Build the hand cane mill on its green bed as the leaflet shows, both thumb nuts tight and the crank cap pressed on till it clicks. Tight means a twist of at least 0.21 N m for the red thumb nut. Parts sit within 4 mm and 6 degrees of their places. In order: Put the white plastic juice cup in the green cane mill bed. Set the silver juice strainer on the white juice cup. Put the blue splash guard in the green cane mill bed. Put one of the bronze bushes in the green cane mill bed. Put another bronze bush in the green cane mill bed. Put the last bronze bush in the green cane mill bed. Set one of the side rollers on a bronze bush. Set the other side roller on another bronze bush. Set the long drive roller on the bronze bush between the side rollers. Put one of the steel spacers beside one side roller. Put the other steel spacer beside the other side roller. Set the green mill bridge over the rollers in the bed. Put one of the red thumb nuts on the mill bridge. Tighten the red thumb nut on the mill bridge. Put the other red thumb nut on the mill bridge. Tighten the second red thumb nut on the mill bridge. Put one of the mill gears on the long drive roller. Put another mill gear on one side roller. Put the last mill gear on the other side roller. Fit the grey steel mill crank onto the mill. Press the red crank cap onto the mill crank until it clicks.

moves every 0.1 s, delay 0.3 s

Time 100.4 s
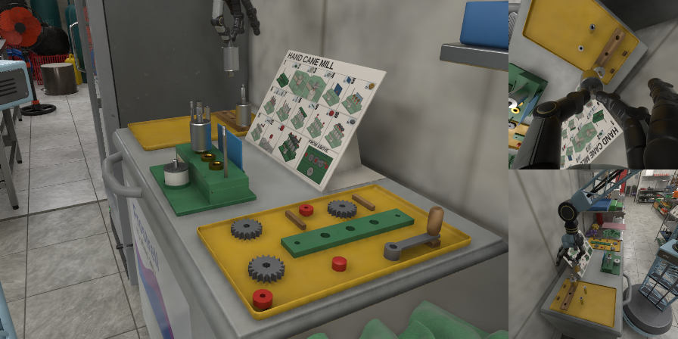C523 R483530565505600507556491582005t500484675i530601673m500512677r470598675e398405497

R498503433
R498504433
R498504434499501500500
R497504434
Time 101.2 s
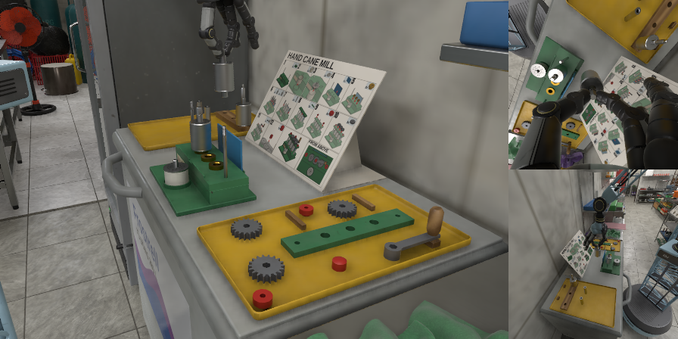C523 R481534509505600507558491581005t500484675i530595676m500512678r470595676e394392470

R498508442499501500500
R498511451
R499514461
R499521472
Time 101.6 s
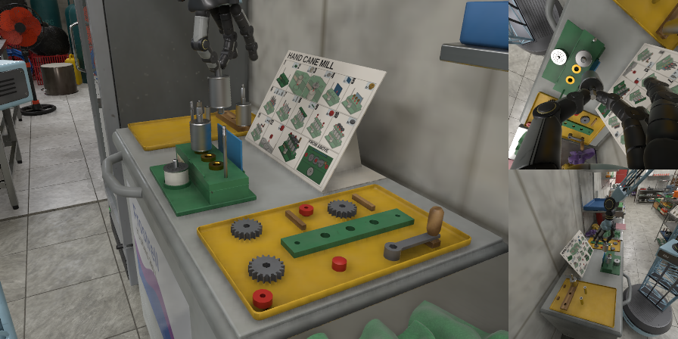C523 R481537482505600507558491581005t500484675i530595676m500512678r470595676e394390461

R499526481
R499527491
R499523497
R499513499
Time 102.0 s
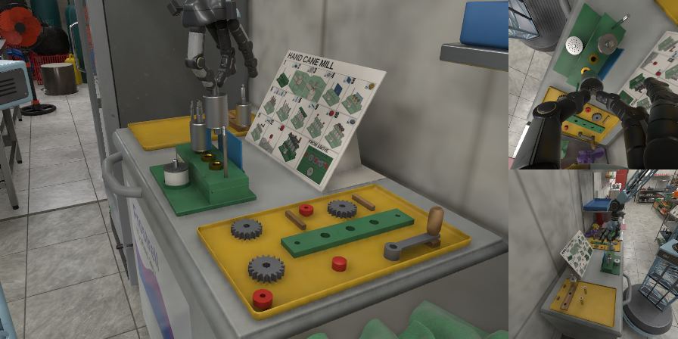C523 R480546467505600507558492581005t500484675i530595676m500512677r470595676e400392458

hold
hold
hold
hold
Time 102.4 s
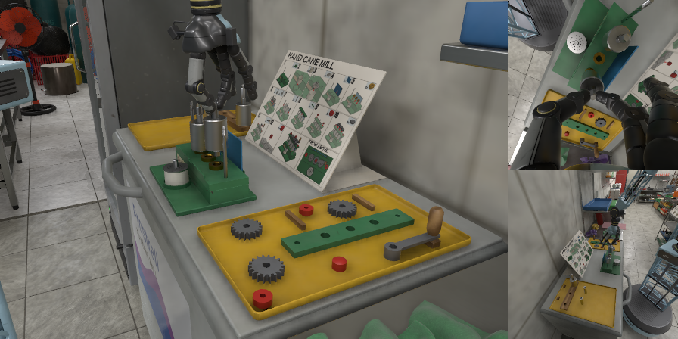C523 R480555465505600506558492581005t500484675i530595676m500512678r470595676e406394459

R499500501
R499502501
R499503501
R499502500
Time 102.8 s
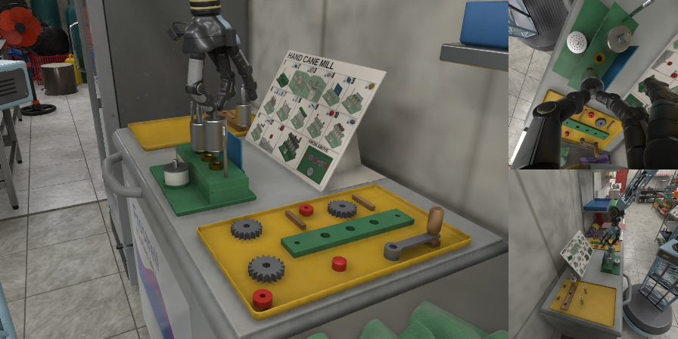C523 R480555465505600506558492581005t500484675i530595676m500512678r470595676e406394459

R498502500
R498502500
R499503501
R499503500
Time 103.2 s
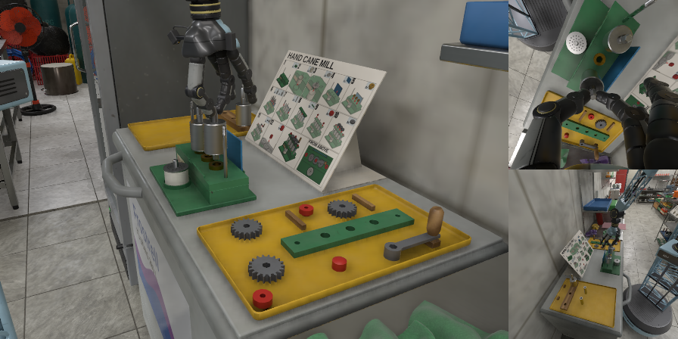C523 R480557466505600506558492581005t500484675i530595676m500512678r470595676e407395460

R500503500
R500503499
hold
hold
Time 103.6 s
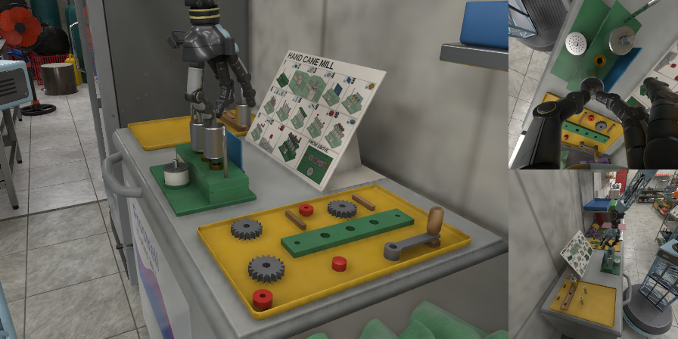C523 R479559466505600506558492581005t500484675i530595676m500512678r470595676e409396460

R499497500
hold
R500499500
R500503500
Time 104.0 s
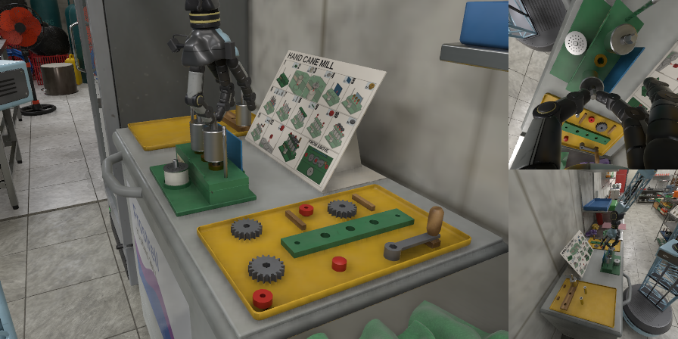C523 R479560466505600506558492581005t500484675i530595676m500512678r470595676e410396460

R500507500
R499505500
hold
hold
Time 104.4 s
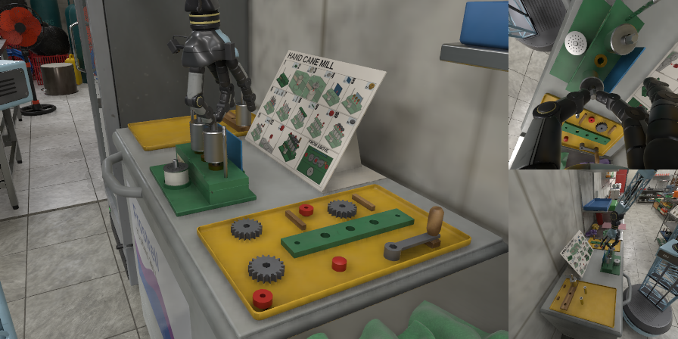C523 R479562466505600506558492581005t500484675i530595676m500512678r470595676e412398460

hold
hold
R500500500t500518492i500499500m500473486
Rt500506497i500499500m500490496
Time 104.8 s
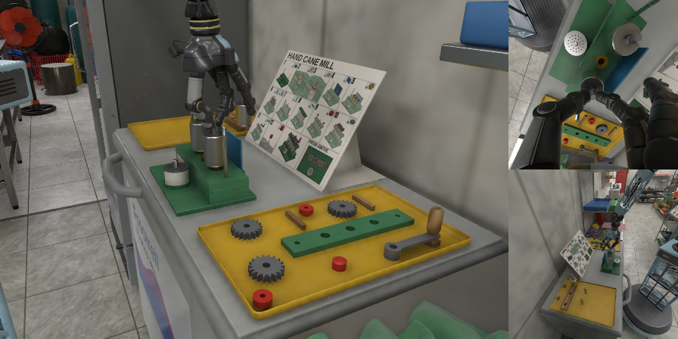C523 R479563466505600506558492581005t500484675i530595676m500512678r470595676e412398460

Rt500499500i500501500m500500501
Ri500501500m500501500
hold
Rt500500499m500500499
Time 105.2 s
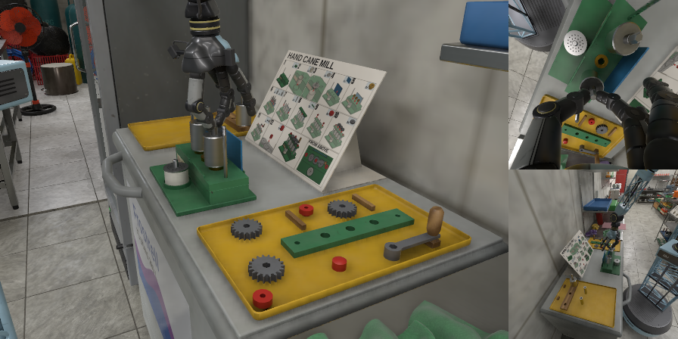C523 R479564466505600506558492581007t500483675i530594676m500513678r470595676e412398460

R500498500t500497500m500502499
R500495500t500493500i500509495m500507499r500510495
R500489500t500492500i500517490m500507500r500517491
R499483501t500496500i500517490r500517490
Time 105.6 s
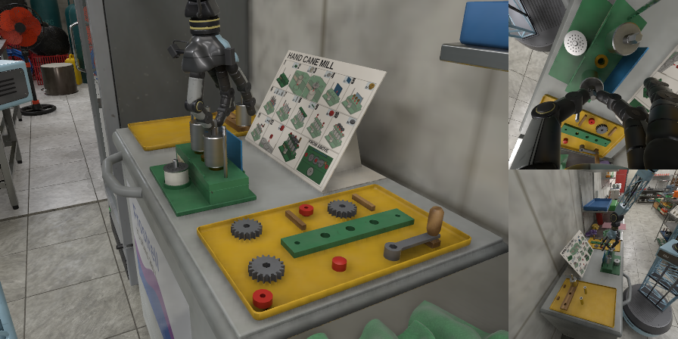C523 R479563466505600506558492581010t500481675i530596676m500515678r470595676e412398460

R499480505t500499501i500516489r500516489e483491503
R498480512i500513490r500513490e483492506
R495484529t500501500i500510492r500510492e483494511
R492488544e484497517
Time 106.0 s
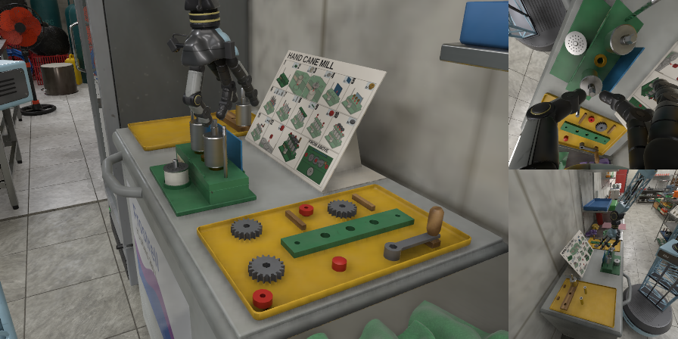C523 R479558466505600506558492581023t500475675i530612667m500522678r470612667e407395460

R489492555
R489495561500499500500i500501499
R492497563r500501499
R495497563
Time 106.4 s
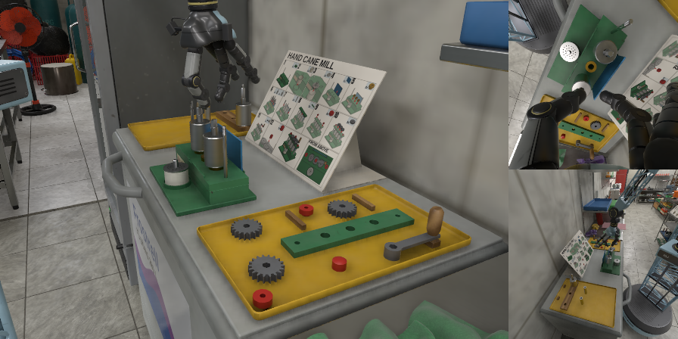C523 R477552480505600506558492581023t500476676i530624658m500522678r470623658e400393467

R498498563500499501500
R502498563
R506498563
R509498563
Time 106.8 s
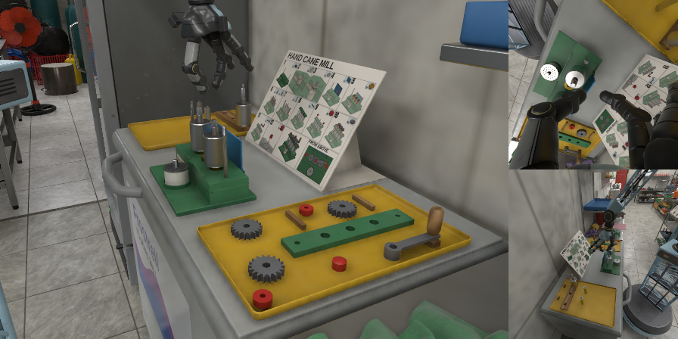C523 R474550507505600506558492581023t500476676i530624657m500522678r470624657e398396478

R512498562
R515499561501499500500
R517499561
R517500561e508525533
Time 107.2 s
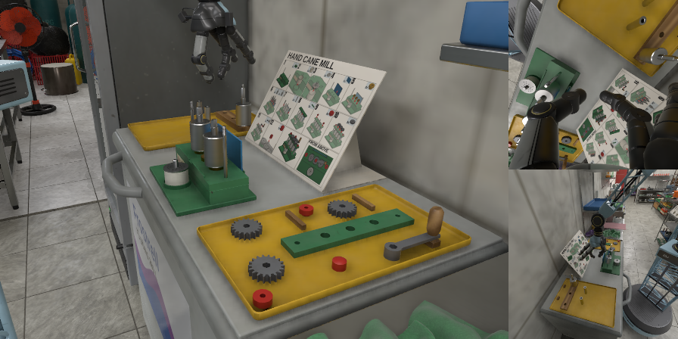C523 R477549533504600506557493582023t500476676i530624657m500522678r470625657e400403492

R517501560
R516504557501499499500
R514508545
R510512532
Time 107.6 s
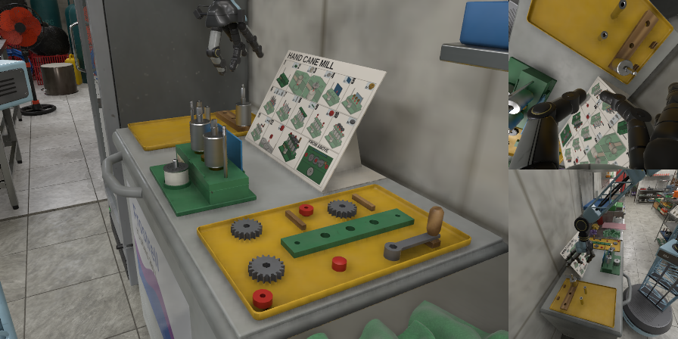C523 R484549559504600506557493582023t500476676i530624657m500522678r470625657e404413506

R505515516
R502517505
R500512500
hold
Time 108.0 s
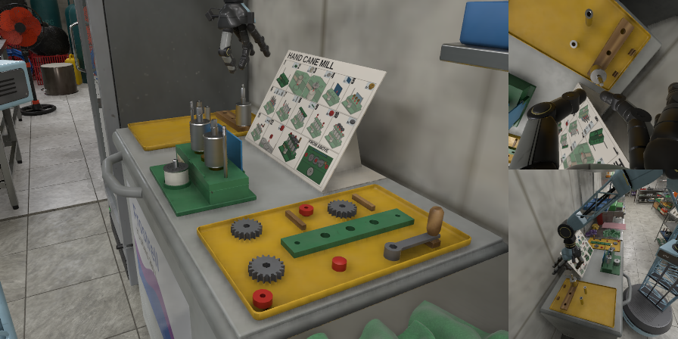C523 R489553577504600506556493583023t500476676i530624657m500522678r470625657e408423514

R500499500
hold
hold
hold
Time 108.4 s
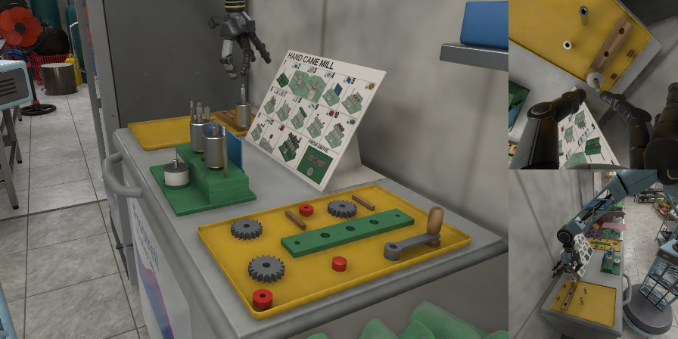C523 R489557577504600507556492582023t500476676i530624657m500522678r470625657e409424515

hold
R504508503t500499500m500501500
R508517506
R509525506
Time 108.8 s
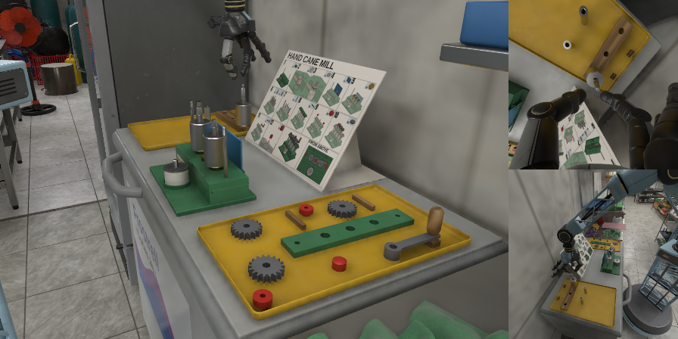C523 R489557577504600507556492582023t500476676i530624657m500522678r470625657e409424515

R506527503
R503523501
R502517500
R501510500
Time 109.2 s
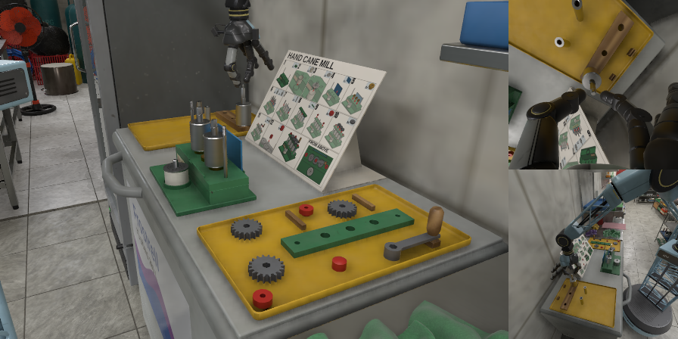C523 R492566579504600506556492582025t500475676i530624657m500523678r470625657e413431518

hold
hold
hold
hold
